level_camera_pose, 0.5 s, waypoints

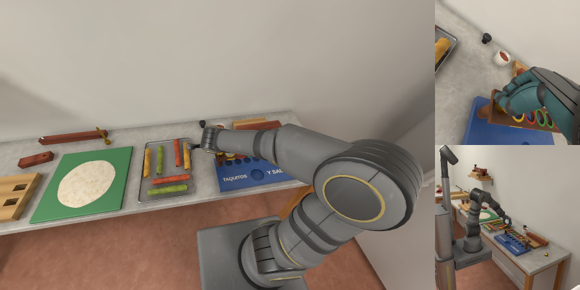R 5 524 408, 0 100 0, 26 0 97, 0, tips 25 37 100, 18 46 103, 3 52 104. Base. Head -10 50. Camera 630, 0 77 64, 100 0 0
R501631352500600500526500597000t500500500i500500500m500500500 B500500500 E500500

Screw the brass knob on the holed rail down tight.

R502631352500600500534500594000t491516494i498485494m501488496
